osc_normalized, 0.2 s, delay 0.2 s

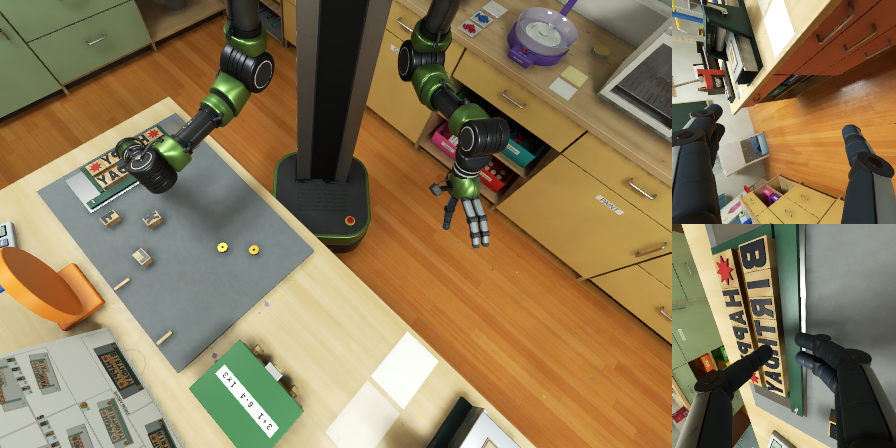R 268 -545 61, -34 -35 -87, 62 61 -49, 24, tips 0 -21 145, 12 20 147, -12 20 147. L 495 295 176, 77 14 -62, -61 -9 -78, 126, tips 0 75 145, 12 -74 147, -12 -74 147. Base. Camera 793 -92 869, -41 10 -91, 2 99 10

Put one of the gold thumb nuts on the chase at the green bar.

[0.185, 0.203, 0.008, 0.217, -0.195, 0.085, 0.47, 0.000, 0.000, 0.000, 0.000, 0.000, 0.000, 0.000, 0.000, 0.000, 0.000, 0.000, 0.000, 0.000, 0.000, 0.000, -1.00, 0.000, 0.000, 0.000, 0.000, 0.000, 0.000, 0.000, 0.000, 0.000, 0.000, 0.000, 0.000]
